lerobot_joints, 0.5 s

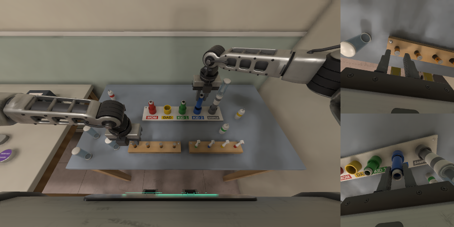R joints 84 31 -99 81 -94 77 -129, 505 -153 122, 0 0 -100, 0 -100 0, 26. L joints 73 49 -105 129 -117 76 -96, 294 162 76, 0 0 -100, 0 -100 0, 32. Torso joints 456. Base. Head 0 54. Camera 113 0 539, 58 0 -81, 0 -100 0
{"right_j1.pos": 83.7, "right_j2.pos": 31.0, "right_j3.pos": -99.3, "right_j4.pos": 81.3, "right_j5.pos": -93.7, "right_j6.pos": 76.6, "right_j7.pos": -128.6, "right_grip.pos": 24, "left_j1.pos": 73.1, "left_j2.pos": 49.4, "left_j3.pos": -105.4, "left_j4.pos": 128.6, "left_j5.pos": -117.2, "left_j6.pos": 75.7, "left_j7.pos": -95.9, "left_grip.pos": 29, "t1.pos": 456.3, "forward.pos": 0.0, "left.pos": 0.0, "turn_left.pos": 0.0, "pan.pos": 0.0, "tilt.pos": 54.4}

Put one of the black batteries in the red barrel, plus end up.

{"right_j1.pos": 79.2, "right_j2.pos": 29.8, "right_j3.pos": -100.9, "right_j4.pos": 78.5, "right_j5.pos": -96.7, "right_j6.pos": 72.0, "right_j7.pos": -129.0, "right_grip.pos": 43, "left_j1.pos": 71.0, "left_j2.pos": 48.6, "left_j3.pos": -106.5, "left_j4.pos": 126.5, "left_j5.pos": -119.6, "left_j6.pos": 74.0, "left_j7.pos": -96.0, "left_grip.pos": 9, "t1.pos": 456.3, "forward.pos": -0.1, "left.pos": -0.1, "turn_left.pos": 0.0, "pan.pos": 0.0, "tilt.pos": 54.4}
